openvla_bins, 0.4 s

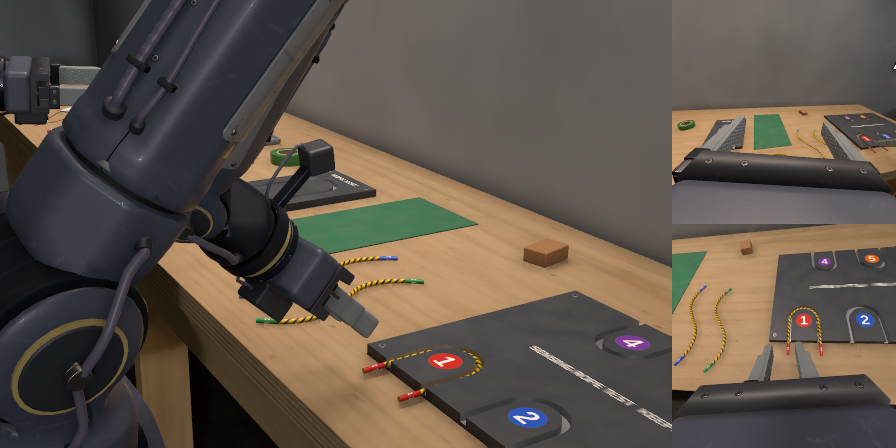R 13 84 851, 58 51 64, 59 29 -76, 31. L -266 -165 1092, 96 -2 28, 27 33 -90, 110. Camera 1282, 0 -95 -32

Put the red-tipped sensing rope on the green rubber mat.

130 139 132 127 148 128 71 128 128 128 128 128 128 255
